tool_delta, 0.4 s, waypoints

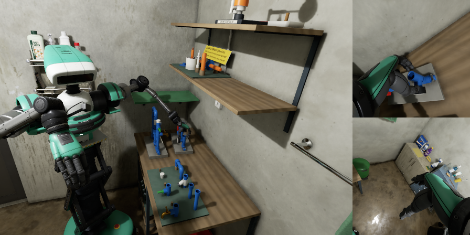R -286 437 497, 0 100 0, 72 0 -69, 96, tips 15 -12 123, 21 106 124, 4 106 125, -13 107 122, -28 104 102. L 115 800 1376, 0 100 1, -92 0 -39, 52, tips 15 -14 124, 24 -80 125, 6 -80 126, -10 -41 63, -21 -39 58. Base. Camera 939, 3 42 91, 100 -7 0

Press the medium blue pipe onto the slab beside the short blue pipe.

R499500500 L541514466500500496502t500502500i500500500m500500500r500501502l500500501 B500500500
